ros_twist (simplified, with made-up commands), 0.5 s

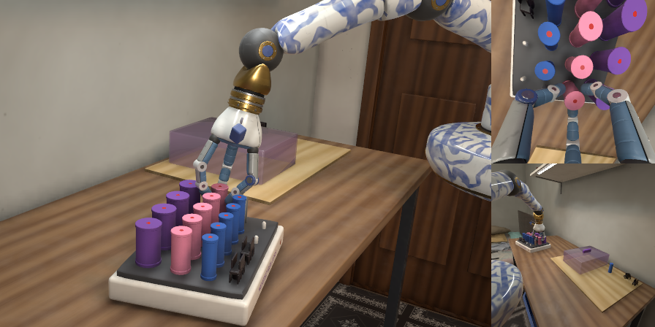R 462 569 97, 11 27 -96, 99 -4 10, 29, tips 0 -22 147, 19 11 146, -20 11 147. Base. Camera -3 1322 445, 46 -83 -31, -86 -50 6

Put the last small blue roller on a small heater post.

twist: {linear: {x: 0.006, y: -0.011, z: 0.077}, angular: {x: 0.00, y: 0.00, z: 0.00}}
gripper: {position: 0.039}
thumb: {thumb_x: 0.000, thumb_y: -0.011, thumb_z: 0.001}
index: {index_x: 0.005, index_y: 0.005, index_z: 0.000}
middle: {middle_x: -0.006, middle_y: 0.005, middle_z: 0.000}
cmd_vel: {linear: {x: 0.000, y: 0.000}, angular: {z: 0.000}}
